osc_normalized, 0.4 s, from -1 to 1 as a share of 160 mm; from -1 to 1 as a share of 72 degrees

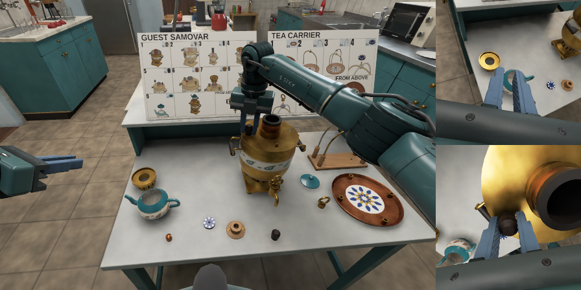R 606 -111 993, 0 0 -100, -32 -95 1, 24. L 423 294 1048, 72 -38 -58, -46 -89 0, 14. Base. Camera 114 -3 1347, 76 -2 -64, -3 -100 0

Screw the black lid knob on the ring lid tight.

[0.001, -0.001, -0.002, -0.007, -0.013, -0.661, 0.68, 0.000, 0.000, 0.000, 0.000, 0.000, 0.000, 0.75, 0.000, 0.000, 0.000]
